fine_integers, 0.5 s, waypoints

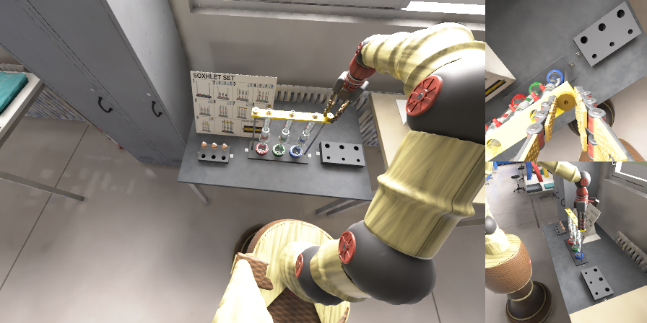R 625 1 1107, 0 0 -100, -36 -93 0, 27. Base. Camera 36 209 1737, 40 12 -91, 29 -96 0
62523,120,110712,30869,-5833,26,2668,0,0,0

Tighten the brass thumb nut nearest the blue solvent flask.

62733,162,110744,26104,-17503,75,1354,-6,6,1
